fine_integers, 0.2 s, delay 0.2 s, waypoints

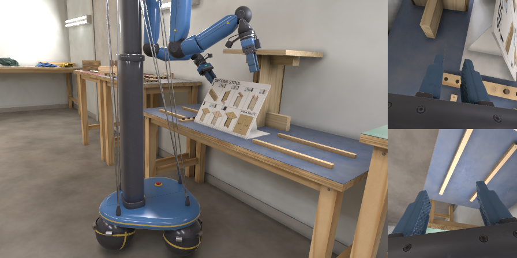R 295 -461 1046, 19 -24 -95, 72 69 -3, 67. L 445 130 942, 34 -62 -71, -94 -29 -20, 28. Base. Camera -463 -1422 1089, 43 86 -26, 90 -44 4
29486,-46101,104614,11200,26284,-2150,6731,44548,12957,94236,20734,-16636,10154,2800,0,0,0

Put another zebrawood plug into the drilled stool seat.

29498,-46146,104609,11199,26310,-2161,6731,37170,11522,85634,20906,-16304,9553,2800,17,46,-3
